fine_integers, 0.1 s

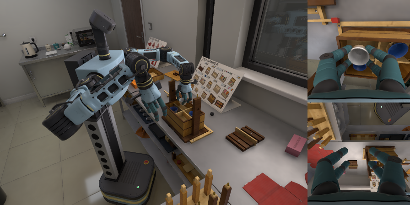R 413 -300 343, 18 15 -97, -67 74 -1, 47, tips 19 -32 131, 19 32 131, -19 32 131, -19 -32 131. L 477 94 152, -9 7 -99, 65 -75 -11, 28, tips 18 22 130, 19 -22 131, -19 -23 131, -19 22 131. Base. Camera 575 -839 753, -25 80 -54, 97 25 -9
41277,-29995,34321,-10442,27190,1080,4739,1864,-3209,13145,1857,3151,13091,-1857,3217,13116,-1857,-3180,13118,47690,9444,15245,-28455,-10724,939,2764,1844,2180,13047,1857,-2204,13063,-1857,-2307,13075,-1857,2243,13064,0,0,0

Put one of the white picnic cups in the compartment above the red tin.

41278,-30003,34316,-10446,27195,1066,4773,1864,-3204,13149,1857,3180,13094,-1857,3248,13118,-1857,-3203,13118,47645,9434,11958,-28474,-10719,919,1292,1819,1359,12834,1857,-817,12623,-1857,-918,12657,-1857,848,12618,2,3,-1
